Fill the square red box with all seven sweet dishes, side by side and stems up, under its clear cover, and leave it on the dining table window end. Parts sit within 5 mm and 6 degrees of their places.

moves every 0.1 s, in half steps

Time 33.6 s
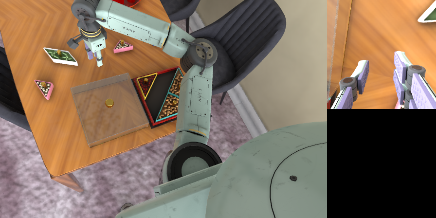C565 R462675372501600499434501575035e551626349

R379500532503438503500
R381500531503438503500
R384500531503440503500
R391502529501444501500
R412506524503454500500
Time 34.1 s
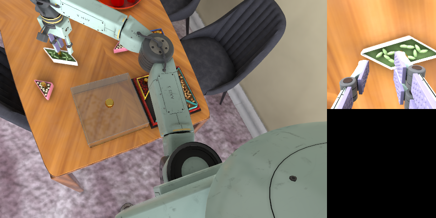C565 R431676380501600498405501530035e517625347

R441510516504468501500
R469516509503484503500
R489516506501494501500
hold
R499500501501500501500
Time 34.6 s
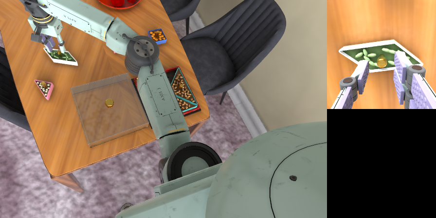C565 R425678382500600500402501519035e506626344

hold
hold
hold
R500508500
R500516500
R500526503
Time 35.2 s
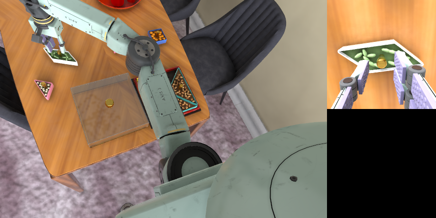C565 R425680382500600500402500519035e507627344

R500532503
R500530500
R500526500
hold
R500504500
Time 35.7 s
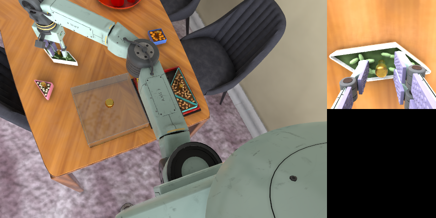C565 R425687382500600500402500519035e507630344

R500500500500500500465
hold
R500502500
hold
hold
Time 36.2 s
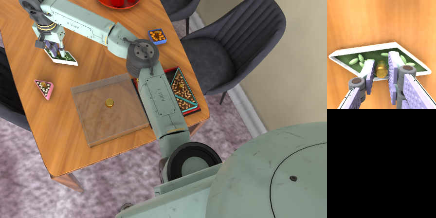C565 R425687382500600500402500519015e507631344

hold
hold
hold
hold
hold
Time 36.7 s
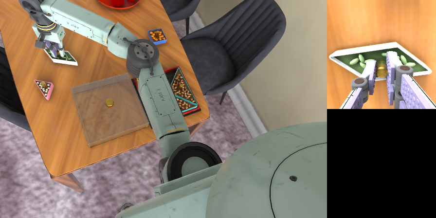C565 R425687382500600500402500520013e507631344

R503490497
R510476495500502500500
R531446488500510500500
R554422477500518500500
R582418462500526500500e598470521
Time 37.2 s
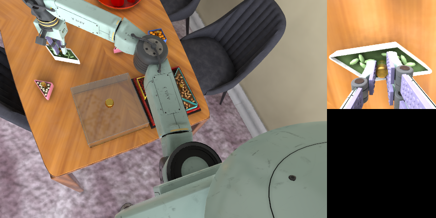C565 R431677380500600501403500526013e515626346

R600430452497532500500
R610458450497534500500
R610482450497534497500
R612496448497536497500
R610498447497536500500e620474483
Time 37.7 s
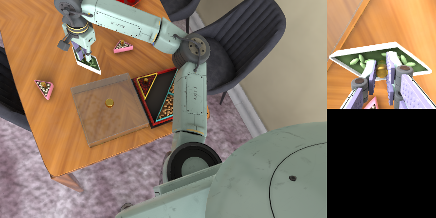C565 R459667366500600501416499554013e547622349

R613500447497536500500e618468474
R613500447497536497500e614478467
R610500447496536499500
R612500448497536500500
R613498447499536499500
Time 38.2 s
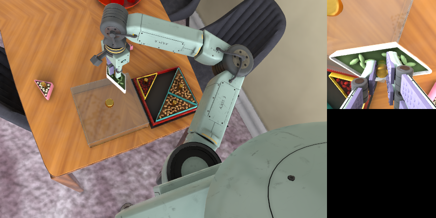C565 R489667352499600501438499578013e578618339

R613500447499536499500
R613500447499536499500
R607500450497534500500
R596504453496530499500
R581512461497526497500
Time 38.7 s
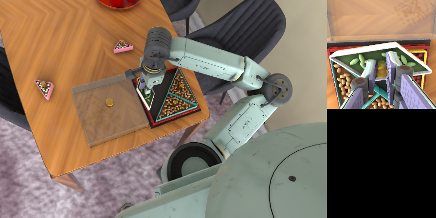C565 R517667339499600501465499594013e605619318

R554528474499518499500
R528542488500510500500
R510538495
R503524500
R500510500
